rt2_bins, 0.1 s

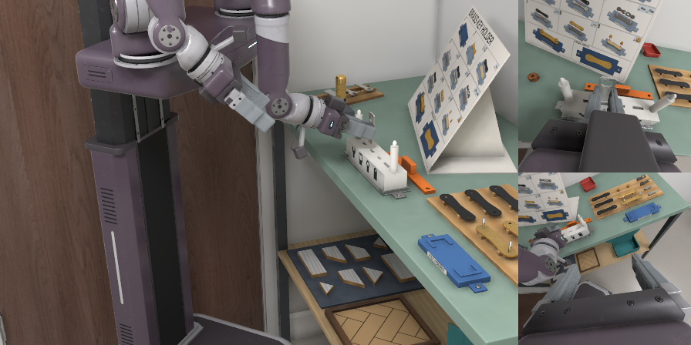R 326 -212 229, 58 40 -71, 54 -84 -3, 94. L 412 91 92, 66 63 -42, 68 -73 -2, 17. Base. Camera 976 -1381 737, -45 79 -43, 88 48 -4

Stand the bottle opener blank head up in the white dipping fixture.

0 128 128 128 128 128 128 0 128 127 127 127 127 129 255 128 128 128
